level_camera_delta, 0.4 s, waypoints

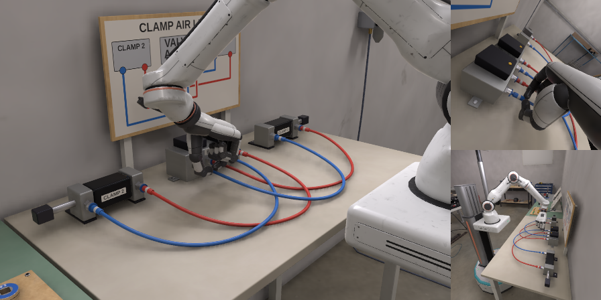R -34 437 1019, 5 100 8, 73 -9 68, 0, tips 24 56 156, 26 78 157, 9 64 88, -14 61 79, -32 60 72. Base. Camera 473, 0 34 94, 100 1 0

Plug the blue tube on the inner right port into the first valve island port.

R488500511500500500500t504522487i504479487m500500500r500500500l500501499 B500500500
